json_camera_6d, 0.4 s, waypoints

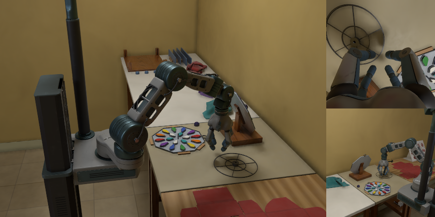R 252 165 1600, 0 91 42, -51 -36 78, 43, tips 0 -31 158, 31 0 158, 0 31 158, -31 0 158. Base. Camera 884, 0 -91 -42
{"arm": {"position": [0.252, 0.165, 1.600], "rotation": [-0.858, 0.213, -0.468, -0.514, -0.360, 0.779], "gripper": 0.043, "thumb": [0.000, -0.031, 0.158], "index": [0.031, 0.000, 0.158], "middle": [0.000, 0.031, 0.158], "ring": [-0.031, 0.000, 0.158]}, "base": [0.000, 0.000, 0.000]}

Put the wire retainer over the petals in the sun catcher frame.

{"arm": {"position": [0.287, 0.178, 1.569], "rotation": [-0.883, 0.194, -0.428, -0.470, -0.370, 0.801], "gripper": 0.044, "thumb": [0.000, -0.031, 0.158], "index": [0.031, 0.000, 0.158], "middle": [0.000, 0.031, 0.158], "ring": [-0.032, 0.000, 0.158]}, "base": [0.000, 0.000, 0.000]}
